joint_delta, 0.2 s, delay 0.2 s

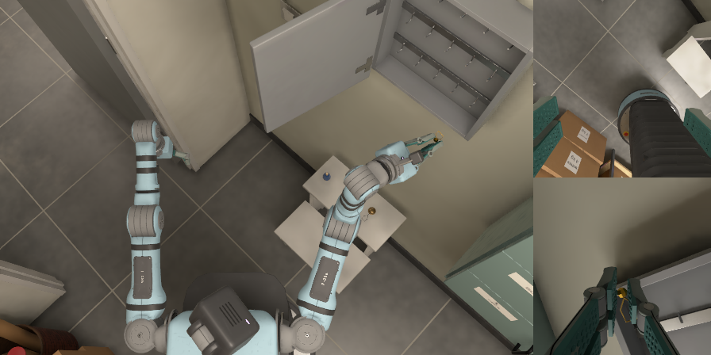R joints 102 19 77 -37 -107 -158, 459 -512 1352, 54 -77 -35, 83 41 39, 11. L joints 101 0 11 0 -112 0, 553 212 1030, 0 0 -100, 0 -100 0, 120. Torso joints 242. Camera -17 -203 2444, 34 7 -94, 0 -100 -7

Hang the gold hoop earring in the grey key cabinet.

R581528404561595403498 L496500508500496500500
